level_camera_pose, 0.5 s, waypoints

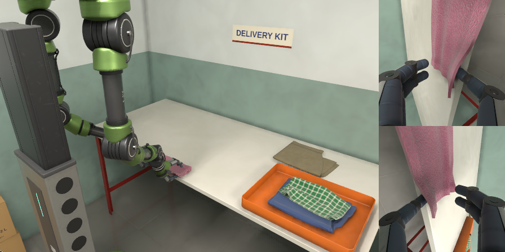R -83 868 1278, 56 53 64, 35 -85 40, 46, tips 0 -32 145, 12 31 147, -12 31 147. L -233 867 1415, 56 53 64, -35 85 -39, 46, tips 0 32 145, 12 -31 146, -12 -31 147. Base. Camera 1704, -1 43 90, 100 2 0
R479717570556553564535415540046t500500500i500500500m500500500 L442717604556553564465585461046t500500500i500500500m500500500 B500500500

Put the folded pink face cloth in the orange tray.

R479718569556553564535415540034t500504500i500492500m500492500 L441718603556553564465585461040i500507500m500507500
